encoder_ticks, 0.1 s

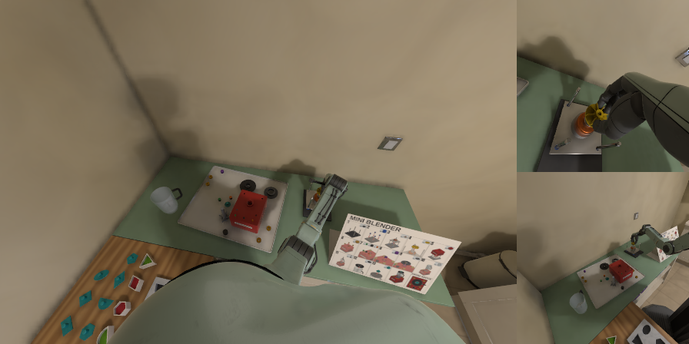R joints 66 30 68 6 -60 -7, 409 -626 149, 5 -1 -100, 51 -86 3, 27, tips 20 33 148, 30 81 151, 7 76 147, -13 52 67. Torso joints 826. Base. Head -29 49. Camera 97 -36 953, 57 -31 -76, -48 -88 0
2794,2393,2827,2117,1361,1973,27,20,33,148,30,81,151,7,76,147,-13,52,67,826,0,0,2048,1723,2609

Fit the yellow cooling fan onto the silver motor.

2792,2393,2814,2116,1370,1973,12,23,60,139,29,64,145,7,68,144,-13,52,67,826,0,0,2048,1723,2609
